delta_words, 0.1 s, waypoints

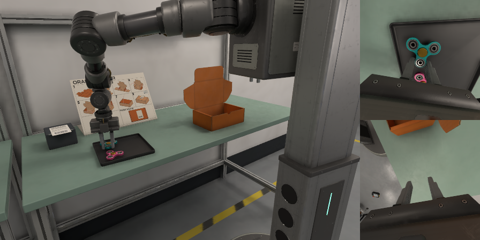R 432 224 1338, 0 100 0, -54 0 84, 41. L -322 410 891, 0 100 0, 98 0 21, 28. Base. Camera 434, -1 32 95, 100 3 0

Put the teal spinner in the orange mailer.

R right 0 cw 1 L up 35 ccw 1 close 28 B500500500
